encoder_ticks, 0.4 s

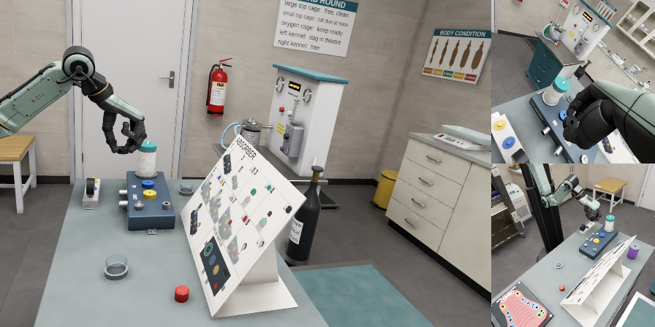R joints -31 9 123 15 -98 -20, 457 309 182, 0 -1 -100, 54 84 0, 23, tips 19 35 148, 31 76 149, 8 77 150, -14 51 68. Torso joints 791. Base. Camera 1038 -528 524, -23 92 -33, 95 29 15
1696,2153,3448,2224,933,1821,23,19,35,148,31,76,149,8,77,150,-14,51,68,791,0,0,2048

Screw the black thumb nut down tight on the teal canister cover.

1685,2288,3286,2410,848,1566,8,21,57,141,29,66,146,7,66,145,-13,51,68,791,0,0,2048
